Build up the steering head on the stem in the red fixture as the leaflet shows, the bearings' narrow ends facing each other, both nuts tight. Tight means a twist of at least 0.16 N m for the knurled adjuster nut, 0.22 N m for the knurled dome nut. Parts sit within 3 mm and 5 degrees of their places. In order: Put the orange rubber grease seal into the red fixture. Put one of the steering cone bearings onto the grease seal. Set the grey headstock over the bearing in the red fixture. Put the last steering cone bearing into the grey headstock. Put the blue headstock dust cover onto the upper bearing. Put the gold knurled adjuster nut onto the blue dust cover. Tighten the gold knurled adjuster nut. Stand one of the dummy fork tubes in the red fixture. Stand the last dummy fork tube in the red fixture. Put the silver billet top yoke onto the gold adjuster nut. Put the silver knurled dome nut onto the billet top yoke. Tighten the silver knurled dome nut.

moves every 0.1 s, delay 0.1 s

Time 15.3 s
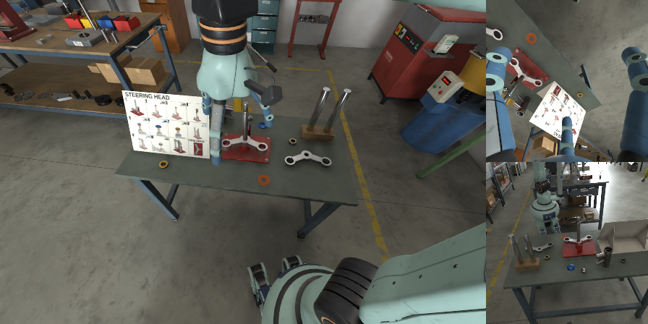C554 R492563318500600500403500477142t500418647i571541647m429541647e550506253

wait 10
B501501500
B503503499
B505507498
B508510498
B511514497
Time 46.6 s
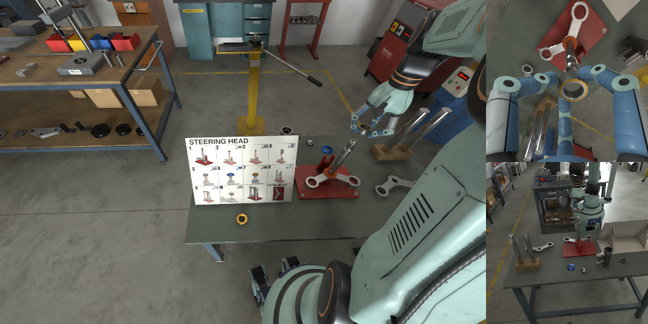C554 R596598351500600499477501597036t500478643i526510646m474510645e556512277

R499526499
R499520500
R500519500
R500521499
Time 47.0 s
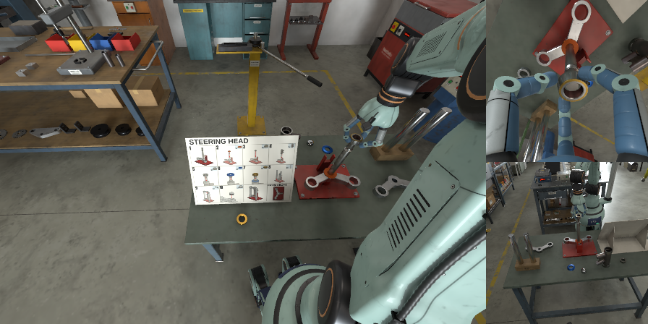C554 R595610351500600499477501597036t500478643i526510646m474511645e557513280

R500523499503500501500
R500523498508500502500
R500520497514500504500i488498496
R499516497519500505500
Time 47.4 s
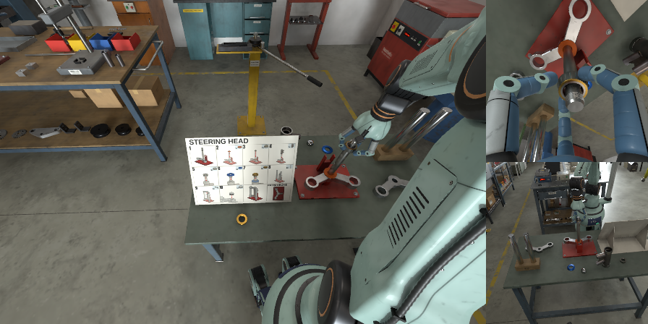C554 R595620350497599511477489597036t500478643i524510645m473510645e558513280

R500511497520500505500
R500510497518500504500
R500508497515500504500
R500508498513500503500
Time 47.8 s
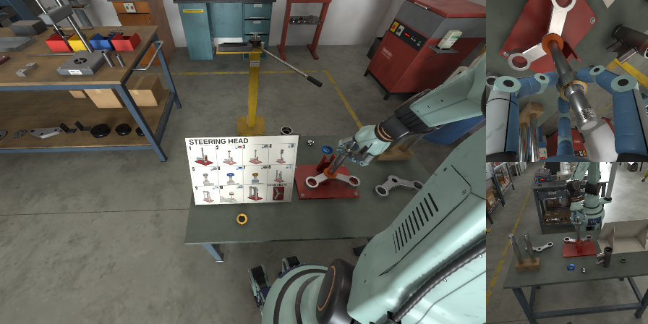C554 R595624350491593536479463590035t500478643i524510645m473510645e558511275

R499508498512500503500
R499509498511500503500m513498496
R500514499509500502500
R500520499506500501500
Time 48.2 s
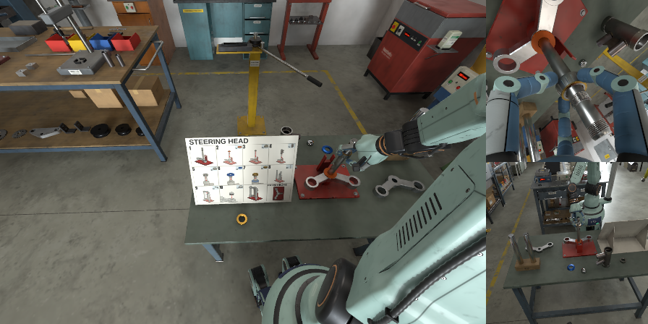C554 R595629350488586550481449584035t500478643i523510645m473510645e561512276

R499528499
R499534500
R499536500
R499535499
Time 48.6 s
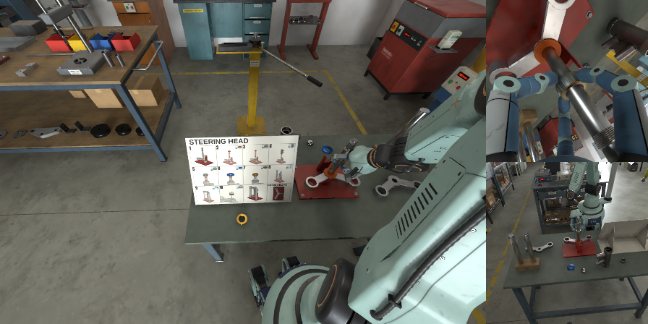C554 R595643350488585552481447582035t500478643i523510645m473510645e568517285

R499529499501499500500
R499522500
R499517500
R499512500
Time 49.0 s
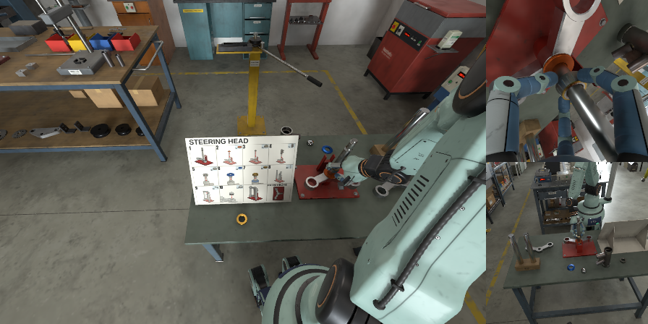C554 R595653350488584552480446582035t500478643i523511645m473510645e573523292

R499506500
hold
hold
hold
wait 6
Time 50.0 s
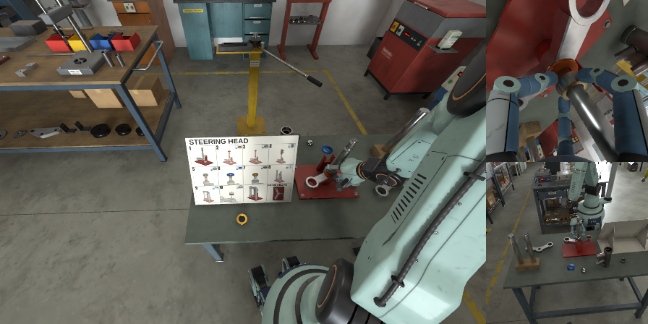C554 R595655350488584552480446582035t500478643i523511645m473510645e574524293

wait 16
R499498500m512497496
R499497500t500495502i496501499m507500498
R499497500t500489503i504505501m499504500
R499495500t500485503i509508502m494507501
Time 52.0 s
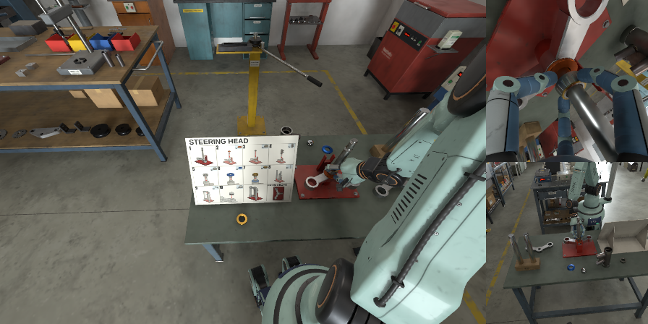C554 R595654350488584552480446582039t500473645i523512645m472511646e574523293

R500488500i510508502m494508501
R500478500i507505501m495506501
R500466500i503502500
R500455500
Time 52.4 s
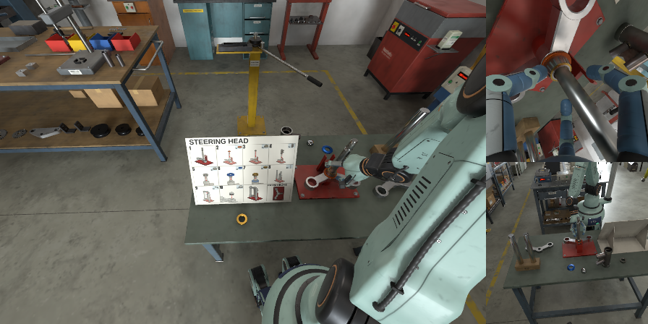C554 R595645350488584553480446582059t500463646i532519647m467519647e569518286

R500449500
R501448501
R501446501499499500500
R500445502497498499500t500494500i505503500m495503500
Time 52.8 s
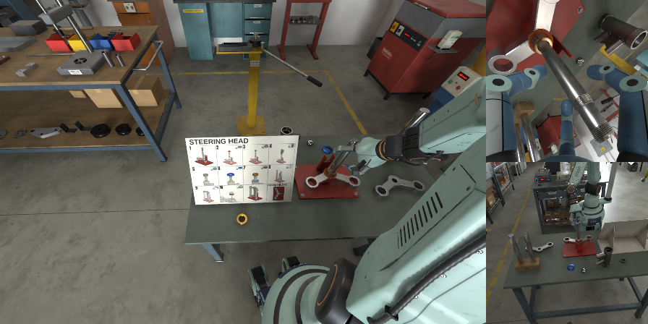C554 R595622350488584552480446582060t500462647i533519647m467519647e558510272

R498443507495497498500
R496441513493496496500
R493447521492495495500t500498500
R489457529492494496500
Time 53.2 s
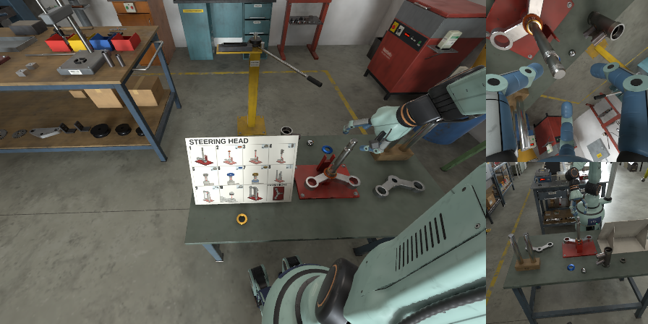C553 R594598355490589543472455585071t500457646i537522647m462522647e551508265

R483474538491494496500i501500500
R477492544491494496500
R472508548491493495500
R468520548490492495500
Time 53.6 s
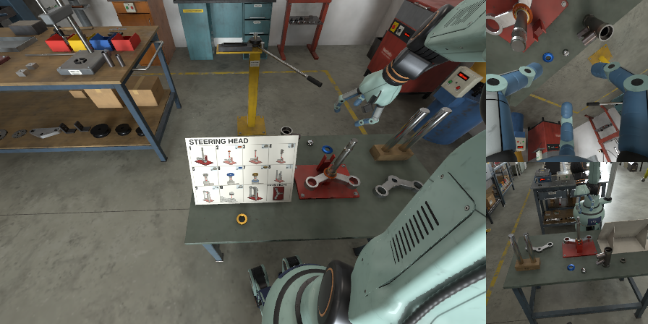C553 R585593373493595529461471587071t500456646i538522647m462522647e554512277

R466529544490492496500
R465535541490492496500
R463539537490492496500
R464540533491493497500
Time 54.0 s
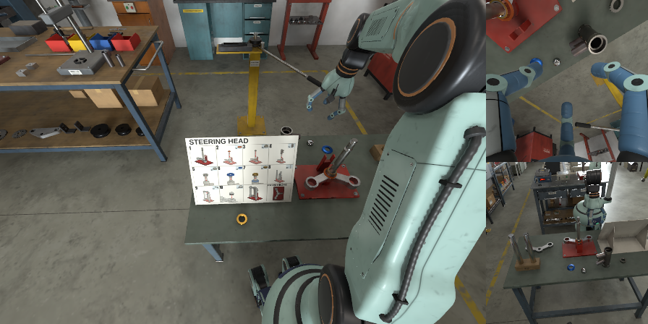C554 R570607390497599512450488586071t500456646i538522647m462522647e555524300

R465541529492494498500
R465543526493494498500
R470540520496496499500
R477534513498498500500
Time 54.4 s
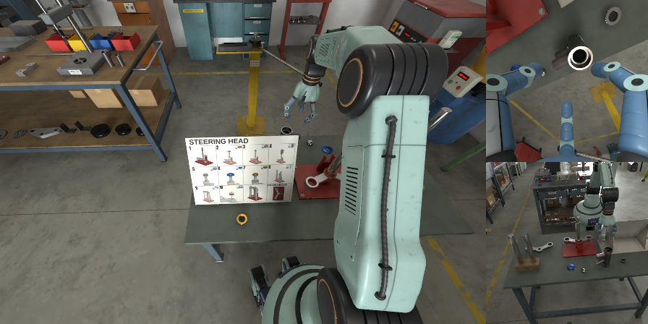C554 R555625401499600501443499582071t500456646i538522647m462522647e550541316

R488522506500499500500
R495514502
R498507501
hold
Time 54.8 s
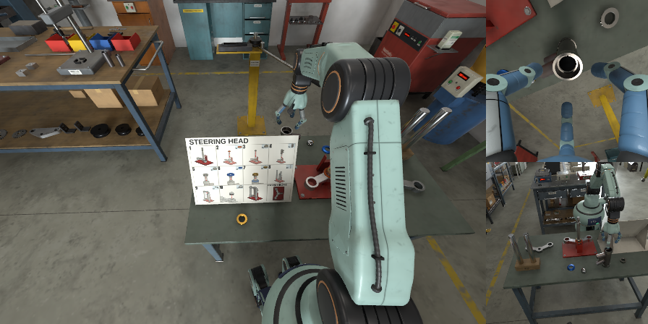C553 R552632403500600500442500582071t500456646i538522647m462522647e548544319

hold
hold
R500512500499498500500
R500524501499497500500
R500528501
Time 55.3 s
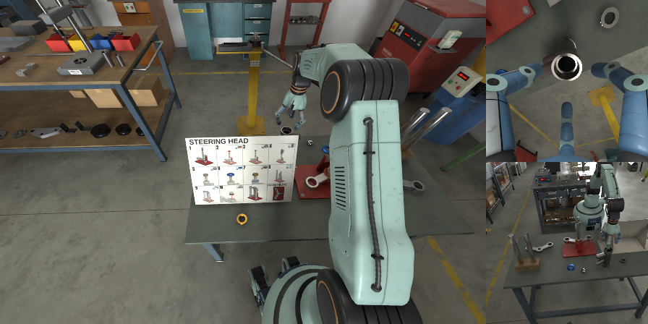C553 R552634403499600500441500581071t500456646i538522647m462522647e548545320

R500524500500499499500t500505500i496498500m504498500
R500520499
R499514500t500505500i496498500m504498500
R500508500t500505500i496498500m504497500
